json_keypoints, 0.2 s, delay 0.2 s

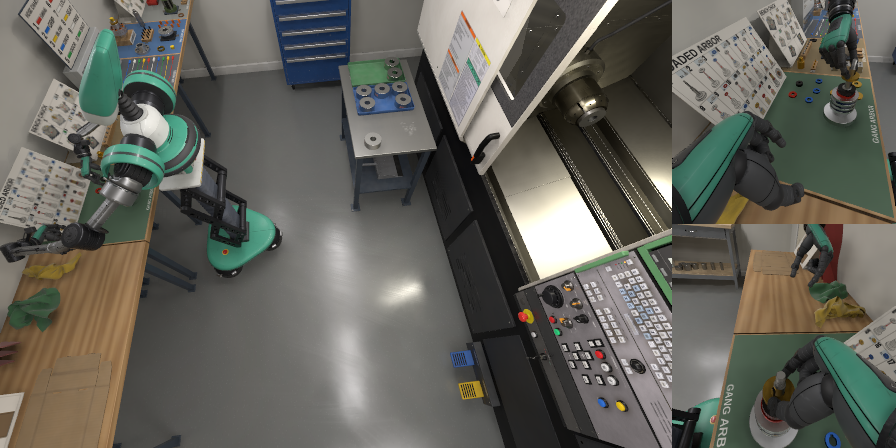R 406 -23 177, -46 21 -86, 41 91 0, 17, tips 16 25 124, 15 68 125, 6 45 63, -10 43 56, -22 42 51. L 497 273 202, -41 -28 -87, -57 82 1, 35, tips 15 -13 125, 15 -81 125, 7 -44 74, -10 -41 66, -21 -39 60. Base. Camera -684 943 1361, -4 -43 -90, -99 13 -2
{"right": {"points": [461.6, -47.9, 280.1, 398.4, -39.7, 176.7, 413.6, -6.2, 176.7], "thumb": [16.0, 24.7, 124.1], "index": [14.6, 68.0, 125.1], "middle": [6.4, 45.0, 62.8], "ring": [-9.9, 43.3, 55.7], "little": [-21.8, 42.1, 50.9]}, "left": {"points": [546.3, 306.3, 305.7, 481.2, 295.4, 201.9, 512.3, 250.6, 201.4], "thumb": [15.5, -12.7, 124.5], "index": [15.2, -80.6, 125.4], "middle": [6.7, -43.9, 73.9], "ring": [-9.8, -40.6, 65.9], "little": [-21.0, -38.8, 59.9]}, "base": [0.0, 0.0, 0.000]}

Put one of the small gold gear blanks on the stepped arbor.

{"right": {"points": [460.6, -48.6, 248.8, 401.5, -33.5, 144.9, 410.4, -13.8, 145.0], "thumb": [16.8, 42.8, 119.0], "index": [17.4, 50.1, 119.3], "middle": [6.4, 45.0, 62.7], "ring": [-10.0, 43.5, 55.3], "little": [-21.5, 42.1, 50.9]}, "left": {"points": [546.5, 305.9, 305.7, 481.4, 294.9, 201.9, 512.4, 250.3, 201.4], "thumb": [15.5, -12.9, 124.5], "index": [15.0, -80.9, 125.4], "middle": [6.7, -43.9, 74.0], "ring": [-9.9, -40.6, 65.9], "little": [-20.8, -38.7, 60.0]}}
